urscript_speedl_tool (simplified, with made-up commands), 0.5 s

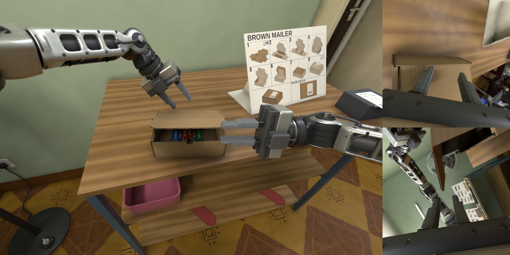R 77 247 258, -100 -1 -3, 0 96 -27, 26. L -36 296 460, 54 84 7, 84 -55 -1, 51. Base. Head 0 42. Camera 412, 0 67 74, 100 0 0

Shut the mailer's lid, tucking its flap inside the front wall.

right: speedl(in_tool([0.077, 0.001, 0.000, 0.00, 0.00, -0.04]), a=5)
right: rq_move(195)
left: speedl(in_tool([0.000, 0.000, 0.000, 0.00, 0.00, 0.00]), a=5)
left: rq_move(137)
set_base([0.000, 0.000, 0.000])
set_head([0.00, 0.00])
